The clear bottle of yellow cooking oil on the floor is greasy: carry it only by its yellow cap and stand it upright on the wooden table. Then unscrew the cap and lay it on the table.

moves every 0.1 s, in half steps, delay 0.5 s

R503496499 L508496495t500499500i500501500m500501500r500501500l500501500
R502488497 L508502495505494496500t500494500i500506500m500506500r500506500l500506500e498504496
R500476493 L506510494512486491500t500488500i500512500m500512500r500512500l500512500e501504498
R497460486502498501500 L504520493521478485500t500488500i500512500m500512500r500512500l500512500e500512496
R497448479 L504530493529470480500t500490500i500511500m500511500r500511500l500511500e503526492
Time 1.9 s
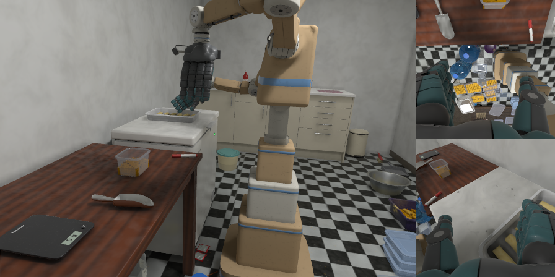C516 R462583717439558446438508578157t500404681i543593684m514593684r486593684l457593684e583549729 L493536526500600500520500598156t500597680i543407683m514407683r486407683l457407683e552459468

R496442476502498501500 L506534494530464478500t500490499i500511500m500511500r500511500l500511500e506538487
R496440476 L506536494529462480500t500490500i500511500m500511500r500511500l500511500e507544485
R498440477502500501500 L507536497528460482500t500490500i500511500m500511500r500511500l500511500e509544489
R497440479502500501500 L508536498526458481500t500490500i500511500m500511500r500511500l500511500e513544487
R498442480502498501500 L508536498523456481500t500490500i500511500m500511500r500511500l500511500
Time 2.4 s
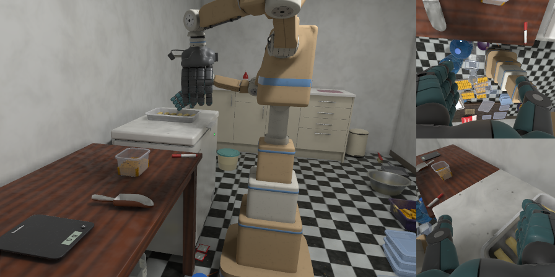C516 R461576714439558446438507578157t500404681i543593684m514593684r486593684l457593684e582548731 L492541526510598516503483599138t500584681i543420684m514420684r486420684l457420684e552462468

R498442480502498501500 L506536499522456483500t500490500i500511500m500511500r500511500l500511500
R498440477502500501500 L507538500521456485500t500490500i500510500m500510500r500510500l500510500
R498442477503500502500 L509538501521454485500t500490500i500504500m500504500r500504500l500504500
R499442478 L511536505520454487500t500490500i500504500m500504500r500504500l500504500
R501442479501500503500 L511534505518454486500t500491500i500505500m500505500r500505500l500505500
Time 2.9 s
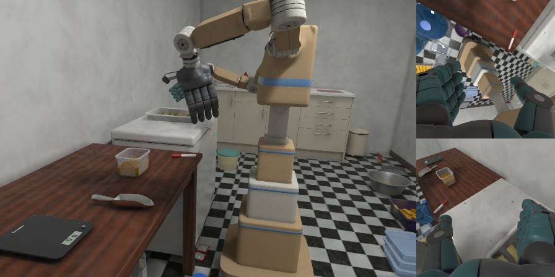C516 R460560707439559447437505578157t500404681i543593684m514593684r486593684l457593684e580544734 L492553526516587547460462583109t500571681i543437684m514437684r486437684l457437684e555471465

R501442479501502503500 L512532503517452487500t500500499i500502500m500502500r500502500l500502500
R501442479502502501500 L515532502516452489500t500498500
R501440479503502502500 L519532500515452491500t500486498i500505499m500505499r500505499l500505499
R502440478502502504500 L518530497512450491500t500498500i500499500m500499500r500499500l500499500
R503444480501502503500 L519526495511452490500i500499500m500499500r500499500l500499500
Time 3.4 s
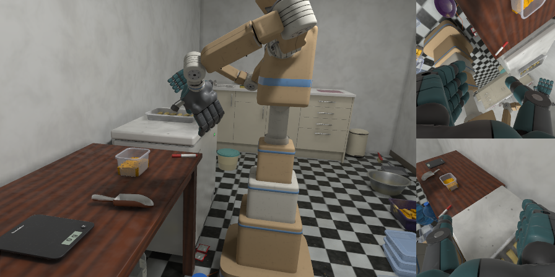C516 R459544701438560449437502578157t500404681i543593684m514593684r486593684l457593684e576539736 L493564527503573568423458548087t500559681i543446684m514446684r486446684l457446684e561475463

R503450483502502501500 L521524497508454491500t500504500e491476506
R504448482501502503500 L521526497505454491500e503490502
R504446482501504503500 L524530496504452490500e533516492
R507442481 L527532498505450489500
R508440479501502503500 L528532501502450485500
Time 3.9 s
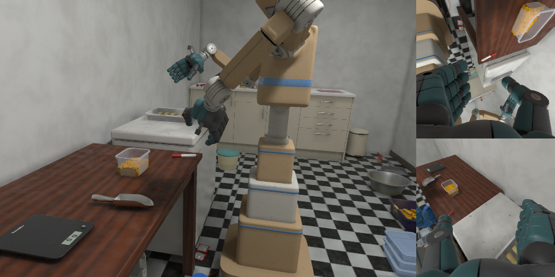C516 R459529695436560452440499580157t500404681i543593684m514593684r486593684l457593684e570534738 L496575527475563573407463501080t500554680i543448684m514448684r486448684l457448684e563468464

R506446483501504503500 L525528506501454487500
R504462490 L516518508499470490500
R503476495 L507506504499484494500
R502484497 L497500501499490497500
R502482497499502502500 L500502500499492497500
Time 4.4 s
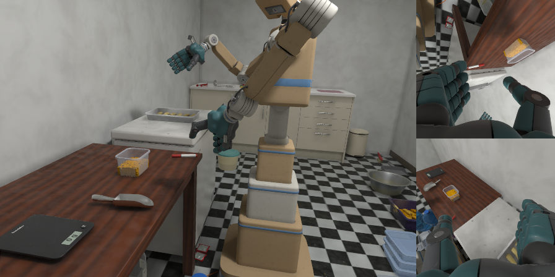C516 R460514689434560455442497582157t500404681i543593684m514593684r486593684l457593684e564528739 L501585526450564558414473456083t500556680i543447684m514447684r486447684l457447684e577477461

R505480496 L508504503500492496500
R508480495 L510504504500492496500
R507476493 L509506505499488494500
R506460490501502503500 L507516507499476490500
R507446485501504503500 L507526507499466483500
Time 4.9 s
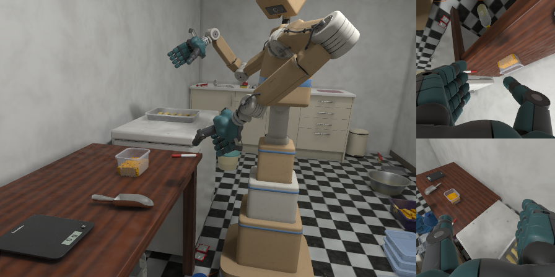C516 R460507687432559456444497583157t500404681i543593684m514593684r486593684l457593684e560525739 L502589526444567548423477441083t500556680i543447684m514447684r486447684l457447684e589487461

R511440483499504502500 L507530507498464480500
R509440482 L508532510500466477500
R509440485 L507536511502470473500
R509444485498500499500 L506536513503474472500
R507454488 L505528515504480474500
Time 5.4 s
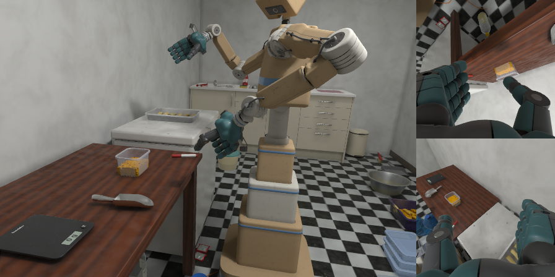C516 R461498684431558458446496584157t500404681i543593684m514593684r486593684l457593684e556521739 L504594527442572537434483427083t500556680i543447684m514447684r486447684l457447684e601503464

R505466491 L505520510503488480500
R505482496499500502500 L506508506502496489500
hold
hold
hold
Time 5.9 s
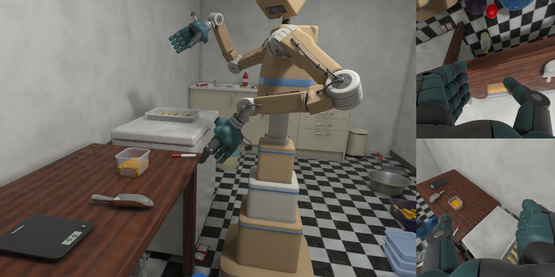C516 R463484679430558458447497585157t500404681i543593684m514593684r486593684l457593684e547511738 L505604530452584523454498411083t500556680i543447684m514447684r486447684l457447684e608530477

hold
hold
R505496503
L503494499
hold
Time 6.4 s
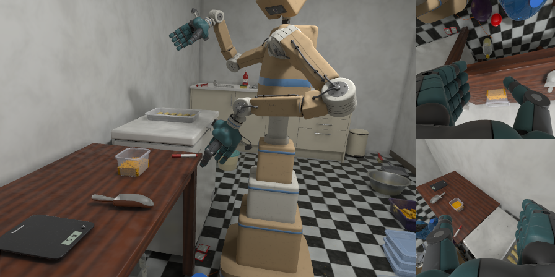C516 R463482678430558458447497585157t500404681i543593684m514593684r486593684l457593684e547510737 L505606531455586523455501410083t500556680i543447684m514447684r486447684l457447684e607532478

R504496500
hold
hold
R503500502 L502500501
R503504502 L502504501
R503510502e496516495 L502510501e496520502
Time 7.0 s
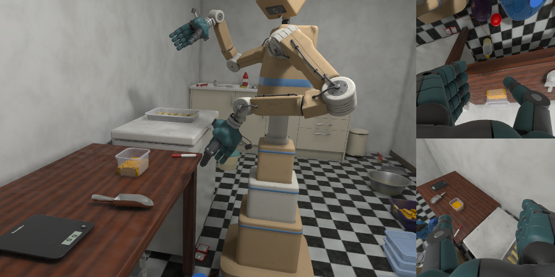C516 R463481678430558458447497585157t500404681i543593684m514593684r486593684l457593684e547510738 L506605531455586523455501410083t500556680i543447684m514447684r486447684l457447684e606531477

R503518502e493524496 L503516499e494524499
R502524501e495530497 L503522499e492530497
R502528501e495534497 L502528501500500500500e494536499
R504536500e495542497 L502536501e494544501
R504540500e497544498 L502540501e498548503
R503546502e499548497 L503546499e499554509
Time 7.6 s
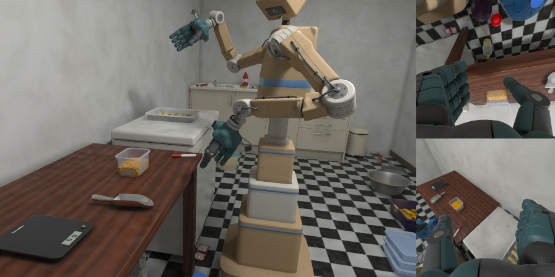C516 R463485679430558458447497585157t500404681i543593684m514593684r486593684l457593684e547513738 L506608531455586523456501410083t500556680i543447684m514447684r486447684l457447684e607535478

R503548502e501550498 L503548499e501556510
R503544502e498548499 L502544501e499550506
R502538501e495542497 L502536501e494542499
R503534499e492540497 L503534499e492540497
R503536499e494540499 L503536499e494540499
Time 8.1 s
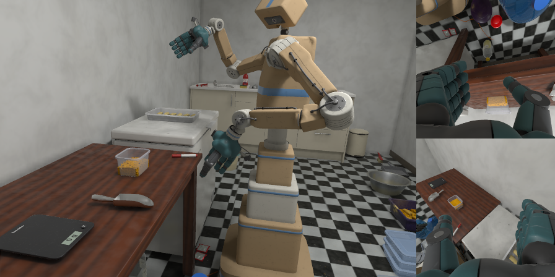C516 R463496679430558458447497585157t500404681i543593684m514593684r486593684l457593684e547524738 L506620531455587523456501410083t500556680i543447684m514447684r486447684l457447684e607546479

R503538502e496542500 L502538501e494542501
R503540502e496544500 L502538501e494544501
R503540502e496544500 L502538501e494544501
R503540499e496544500 L503540499e496544502
R503538499e494542499 L503538499e494542501
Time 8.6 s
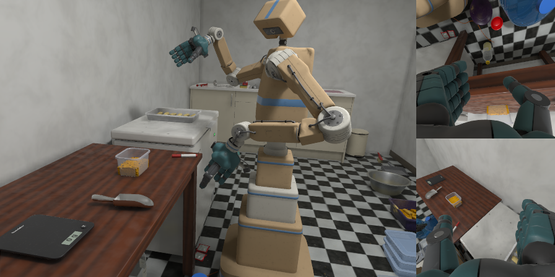C516 R463508679430558458447497585157t500404681i543593684m514593684r486593684l457593684e548536739 L506632531455587523456501410083t500556680i543447684m514447684r486447684l457447684e607557479

R503536502e494540499 L503536499e494538499
R503536502e494540501 L503536499e492538497
R503540502e496542500 L503538499e493542500
R502540501e496542500 L502538501e493542500
R502536501e493540500 L502536501500500500500e492538497
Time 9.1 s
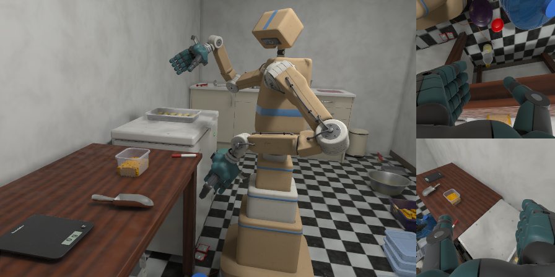C516 R463520679430558458447497585157t500404681i543593684m514593684r486593684l457593684e548547740 L506644531455587523456501410083t500556680i543447684m514447684r486447684l457447684e607568479

R503538499e494542501 L503538499e492540497
R504538500e494542501 L503538499e492538497
R503540502498500499500e496542502 L501540498e491540499
R502538501e494542501 L503538499e491538499
R502540501e496542502 L502540501e494540501
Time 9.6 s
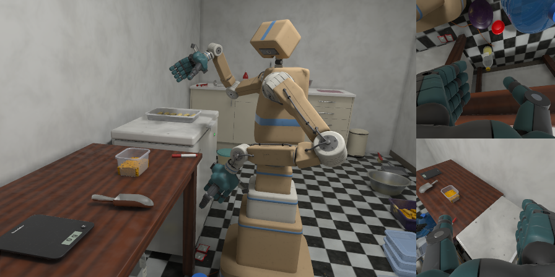C516 R463531679430558458447497585157t500404681i543593684m514593684r486593684l457593684e548558741 L506655531455587523456501410083t500556680i543447684m514447684r486447684l457447684e606578478

R504538500e496540502 L502538501e491538499
R503540502e496542502 L502538501e490538496
R502540501e493542503 L503540499e490536496
R502544501e495544504 L503544499e493540500
R503542499e497542505 L503540499e491538499
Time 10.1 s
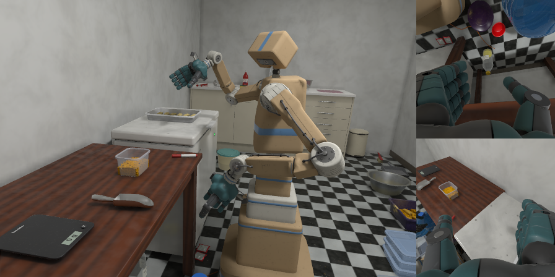C516 R463543679430558458447498585157t500404681i543593684m514593684r486593684l457593684e548568743 L506667531456587523456501410083t500556680i543447684m514447684r486447684l457447684e605588477

R504538500e497540505 L502538501e489536498
R503538502e497538505 L500538500500500500500e489536498
R502538501e495538504 L501536498e488534497
R502538501e495538504 L503536499e491534499
R503536502e497536505 L502536501e491534499
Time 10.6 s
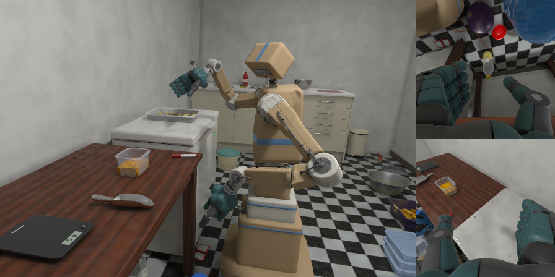C516 R463556679430558458447498585157t500404681i543593684m514593684r486593684l457593684e548579745 L506679531456587523456501410083t500556680i543447684m514447684r486447684l457447684e604597476

R504534500e496534507 L502536501e489530495
R504538500e496538507 L503538499e488532497
R502538501e497536508 L501538498e488532497
R502536501e499534506 L500536500e486530496
R504532500e497530508 L500532500e482522491
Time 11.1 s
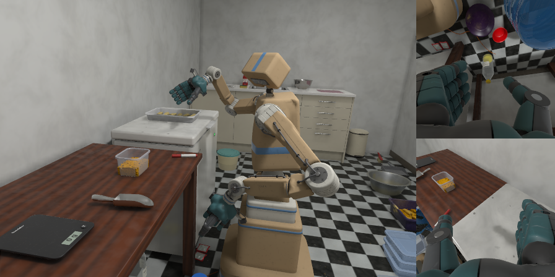C516 R463567679430558458447498585157t500404681i543593684m514593684r486593684l457593684e549588747 L506690531456587523456501410083t500556680i543447684m514447684r486447684l457447684e602605476

R504524500e493526507 L502524501e474510484
R504516500e494520506 L502518501e481508488
R504512500e496516502 L500512500e490512496
L501506498e497512501
R503500502502500501500
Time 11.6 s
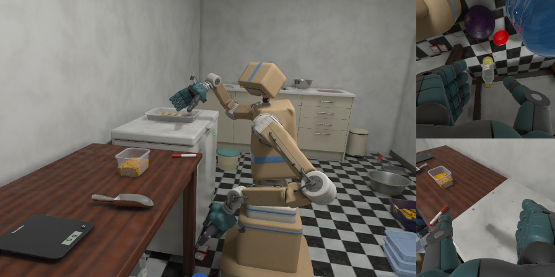C516 R463578679430558458447498585157t500404681i543593684m514593684r486593684l457593684e550596751 L506701531456587523456501410083t500556680i543447684m514447684r486447684l457447684e599612474

hold
R502500501
hold
hold
L480506506502496504500
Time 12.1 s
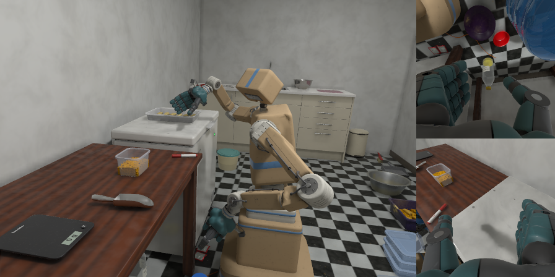C516 R463580679430558458447497585157t500404681i543593684m514593684r486593684l457593684e550598752 L506705531456587523456501410083t500556680i543447684m514447684r486447684l457447684e596613472

L457516513503492507500
L434526523506488506500
L421532529506488506500
L415536534506490506500
L419538537504490505500
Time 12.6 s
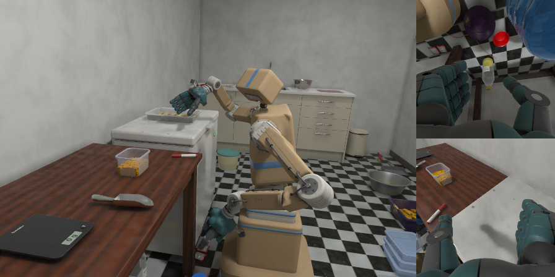C516 R463580679430558458447497585157t500404681i543593684m514593684r486593684l457593684e550598752 L504705532454586523457501410083t500556680i543447684m514447684r486447684l457447684e597616474

L418540541503492502500
L418540541502492501500
L421538540502492501500
L421538540501492503500
L420538542499492502500
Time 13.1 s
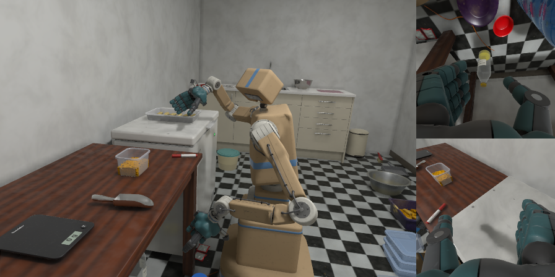C516 R463581679430558458447497585157t500404681i543593684m514593684r486593684l457593684e550598752 L482715540447582522466503406083t500556680i543447684m514447684r486447684l457447684e593649495

L419538544498492499500
L419534544497494498500
L419530544498494496500
L419526544496492495500
L419522544494494494500
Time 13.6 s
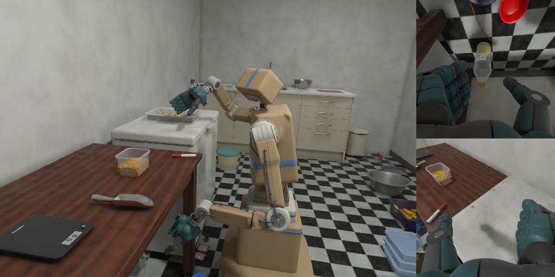C516 R463581679430558458447497585157t500404681i543593684m514593684r486593684l457593684e550598752 L459727552445582519473504404083t500556680i543447684m514447684r486447684l457447684e575669518

L433516536493496493500
L452510524494496494500
L475502510
L494498501498498499500
L502498497
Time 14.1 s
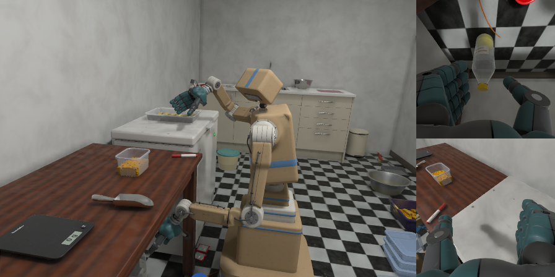C516 R463581679430558458447497585157t500404681i543593684m514593684r486593684l457593684e550598752 L436737565448585513478502402083t500556680i543447684m514447684r486447684l457447684e550674536

hold
hold
hold
L502498497
L500498496
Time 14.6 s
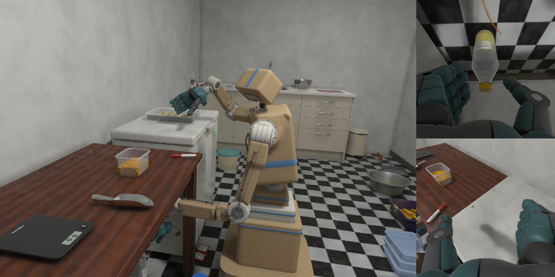C516 R463581679430558458447497585157t500404681i543593684m514593684r486593684l457593684e550597752 L429739569451587509480499402083t500556680i543447684m514447684r486447684l457447684e541673542

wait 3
L485502505502500501500t500494500i500506500m500506500r500506500l500506500
L467508512t500489500i500511500m500511500r500511500l500511500
L457510516t500488500i500512500m500512500r500512500l500512500
L457508516t500488500i500512500m500512500r500512500l500512500
L459506512t500488500i500512500m500512500r500512500l500512500
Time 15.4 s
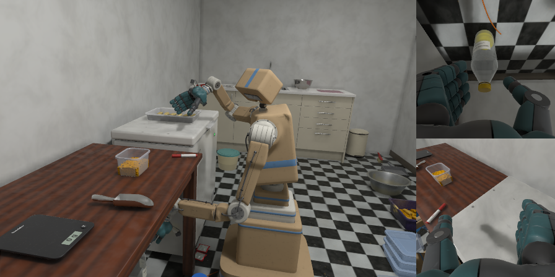C516 R463581679430558458447497585157t500404681i543593684m514593684r486593684l457593684e550597752 L429739568451587509480499402083t500556680i543447684m514447684r486447684l457447684e541673541

L464506508t500488500i500513500m500513500r500513500l500513500
L475504506t500488500i500513500m500513500r500513500l500513500
L483502504t500488500i500506500m500506500r500506500l500506500
L493498500t500489500i500506500m500506500r500506500l500506500
Lt500494498i500503499m500503499r500503499l500503499
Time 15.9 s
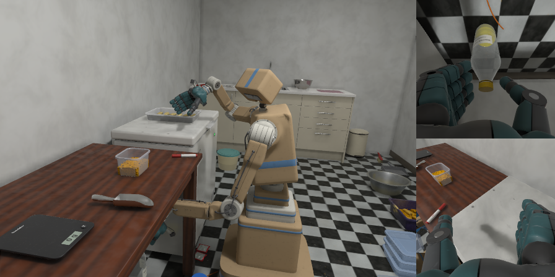C516 R463581679430558458447497585157t500404681i543593684m514593684r486593684l457593684e550597752 L419742572451586510480500402058t500545680i543461684m514461684r486461684l457461684e529669545

L501498498t500480492i500510496m500510496r500510496l500510496
Lt500467484i500515494m500515494r500516494l500515494
Lt500466485i500515495m500515495l500515495
Lt500464483i500516494m500516494r500517494l500516494
hold
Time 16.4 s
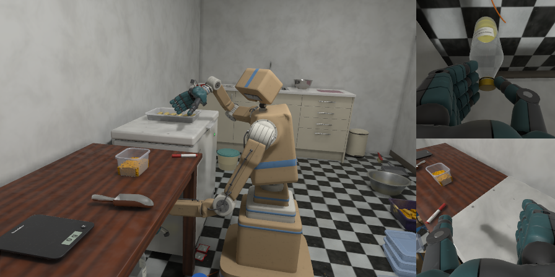C516 R463581679430558458447497585157t500404681i543593684m514593684r486593684l457593684e550597752 L414743573451586510480500402034t500533681i543473684m514473684r486473684l457473684e525668546

hold
Lt500468486i500515495m500515495l500515495
Lt500473489i500513496m500513496r500514495l500513496
Lt500477491i500511496m500511496r500512496l500511496
Lt500482494i500509497m500509497r500510497l500509497
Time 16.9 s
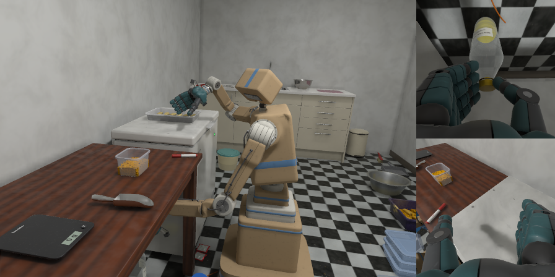C516 R463581679430558458447497585157t500404681i543593684m514593684r486593684l457593684e550597752 L414744573451586510480500402029t500530679i543475683m514475683r486475683l457475683e524668546

Lt500487496i500506498m500506498r500508498l500506498
hold
hold
hold
hold
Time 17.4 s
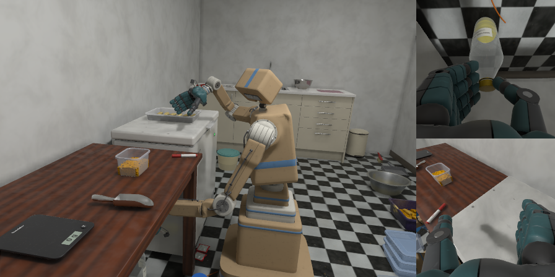C516 R463581679430558458447497585157t500404681i543593684m514593684r486593684l457593684e550597752 L414744573451586510480500402030t500530679i543475683m514475683r486475683l457475683e524668546

L502494501
hold
hold
hold
L502482501
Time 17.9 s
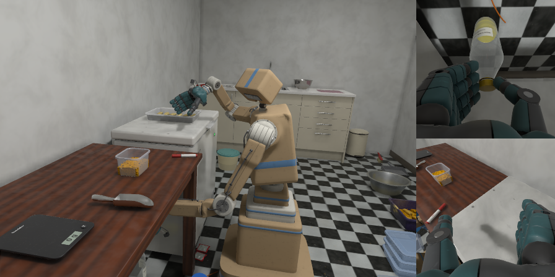C516 R463581679430558458447497585157t500404681i543593684m514593684r486593684l457593684e550597752 L413744573451586510480500402031t500531679i543475683m514475683r486474683l457475683e524668546

L506472499
L522474490500504500500
L543484480500508500500
L566488470500510500500t500481494i500508498m500508498r500510497l500508498
L580488465500512500500t500477492i500510497m500510497r500511496l500510497
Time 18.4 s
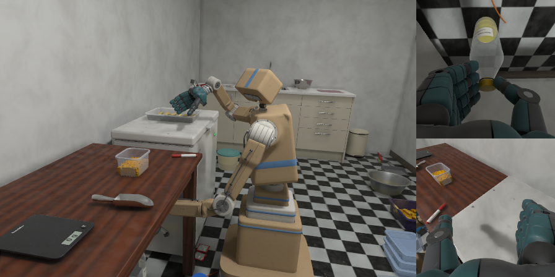C516 R463581679430558458447497585157t500404681i543593684m514593684r486593684l457593684e550597752 L414743573451586510480500402031t500531679i543475683m514475683r486474683l457475683e525668546

L587490462502514501500t500474490i500512496m500512496r500513496l500512496
L587490462502514501500t500470488i500514496m500514496r500515495l500514496
L588488460500516500500t500467486i500515495m500515495r500517494l500515495
L585482458501518498500t500466484i500516494m500516494l500516494
L581472456501522498500t500464483i500517494m500517494r500519493l500517494
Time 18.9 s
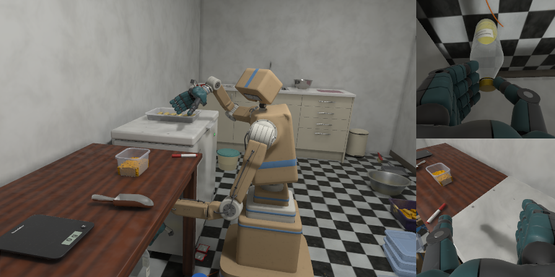C516 R463581679430558458447497585157t500404681i543593684m514593684r486593684l457593684e551597752 L425739569452587513474500403031t500531679i543475683m514475683r486475683l457475683e539672538

L576462458500528500500t500465484
L566452461500532500500
L557448465500532500500
L554444470500534500500t500470488r500518494
L555442473503534499500
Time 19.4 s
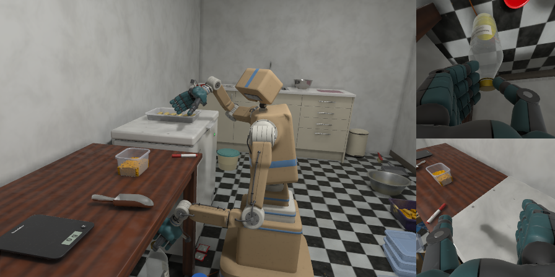C516 R463581679430558458447497585157t500404681i543593684m514593684r486593684l457593684e550597752 L449735558454587520460500408028t500529678i543476683m514476683r486475683l457476683e561671522

L561444474503532499500t500472488i500515495m500515495l500515495
L569448472501532498500
L576454469500530500500t500473489i500514496m500514496r500516495l500514496
L579458467500528500500
L584462467500526500500t500475490i500513496m500513496l500513496
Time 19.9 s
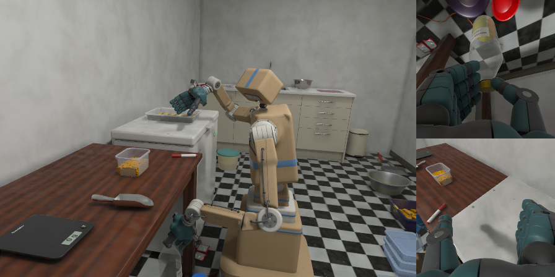C516 R463581679430558458447497585157t500404681i543593684m514593684r486593684l457593684e550598752 L466722549462586533434499425022t500526677i543477682m514477682r486477683l457477682e570658498

L580466470503522499500t500476491i500512496m500512496r500514495l500512496
L568470478501520498500t500478492i500511496m500511496r500513495l500511496
L548474487500516500500t500479492r500512495
L525484494500510500500t500480493i500510496m500510496r500513495l500510496
L508492498
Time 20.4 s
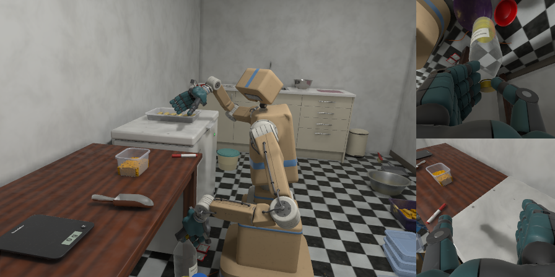C516 R463581678430558458447497585157t500404681i543593684m514593684r486593684l457593684e550598752 L487710541473587542416500446023t500526678i543478683m514478683r486478683l457478683e577629474

Lt500481494m500509497l500509497
Li500509497r500512496
L499496502
L488502511502498501500
L474508524502496504500
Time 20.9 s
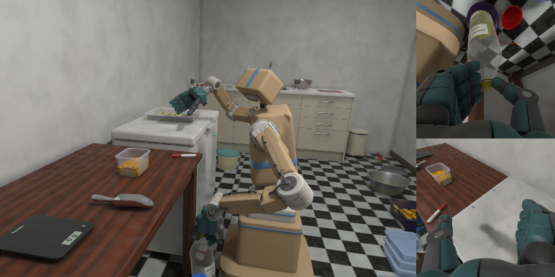C516 R463581679430558458447497585157t500404681i543593684m514593684r486593684l457593684e550598752 L500705537480587546409500459023t500527678i543478683m514478683r486478683l457478683e576610466

L459516536502494504500t500482494i500508497m500508497r500511496l500508497
L448522546502492504500t500483494
L443522550503490502500
L442522551503490502500
L444524552501490503500
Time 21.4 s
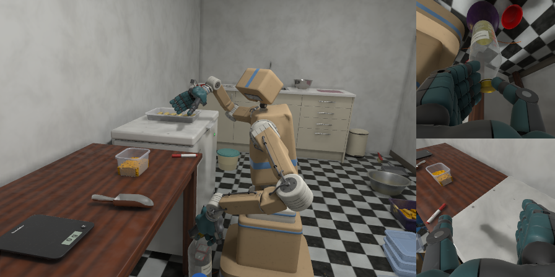C516 R463581678430558458447497585157t500404681i543593684m514593684r486593684l457593684e550598752 L498706538479586546409500458023t500527679i543478683m514478683r486478683l457478683e578619470

L447524554500490500500
L450526554502488501500
L451530552501486503500
L455538550500486500500
L458542549500486500500
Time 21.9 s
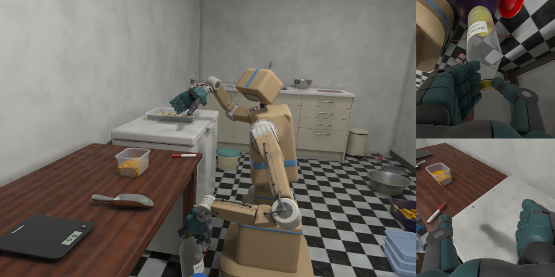C516 R463581679430558458447497585157t500404681i543593684m514593684r486593684l457593684e550598752 L483714551473584546413499451024t500527679i543478683m514478683r486478683l457478683e575651491

L458546545500488500500
L455546543500490500500
L451540540
L447534540501500503500
L446522535501502503500t500481494i500509497m500509497r500513495l500509497
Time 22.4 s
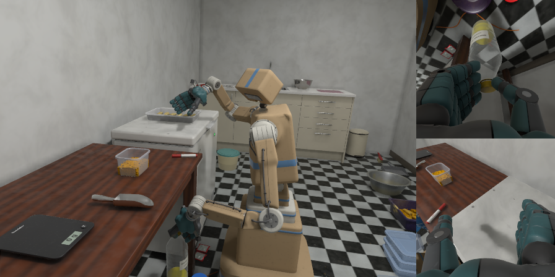C516 R463581679430558458447497585157t500404681i543593684m514593684r486593684l457593684e550598752 L468724566468584543419499441023t500527679i543478683m514478683r486478683l457478683e569669516

L446512530499504502500
L459502521500504500500
L475496513502504501500
L491494504
L498494499t500483495r500512496
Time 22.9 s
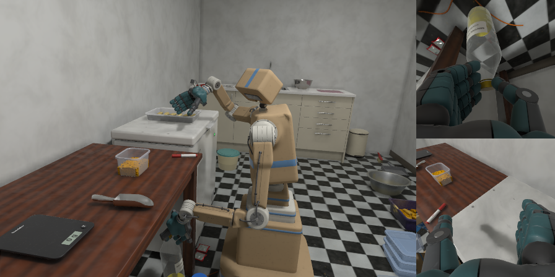C516 R463581679430558458447497585157t500404681i543593684m514593684r486593684l457593684e550598752 L455737578465584541422499437023t500527679i543478683m514478683r486478683l457478683e556674532

hold
Li500508498m500508498l500508498
Lt500483495r500511496
Lt500484495r500510496
L501496498t500485495i500507498m500507498l500507498
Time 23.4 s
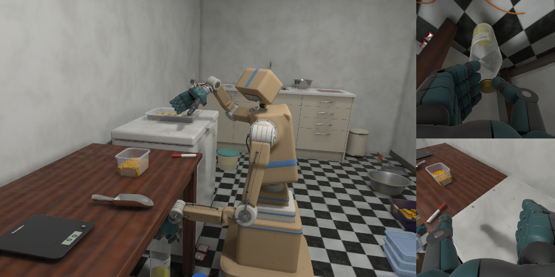C516 R463581679430558458447497585157t500404681i543593684m514593684r486593684l457593684e550597752 L446739583466584542420499440023t500527679i543478683m514478683r486478683l457478683e548673535

L501502498i500506498m500506498r500509496l500506498
L501506498t500486496
L500506500
L502504501t500487496
L503504499
